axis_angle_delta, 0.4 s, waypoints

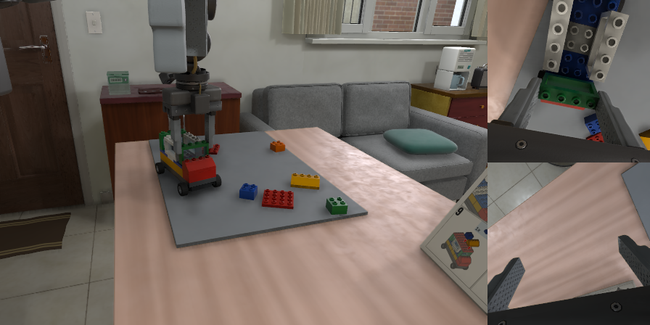R 457 -74 1162, 0 0 -100, 0 100 0, 110. L 396 317 936, 0 0 -100, 82 57 0, 63. Base. Camera 510 -375 1184, -1 92 -38, 100 2 2

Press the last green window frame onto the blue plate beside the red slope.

right position: 0.0 0.0 0.0
left position: 0.0 0.2 -0.9; gripper: 5.1
base: 0.0 0.0 0.0
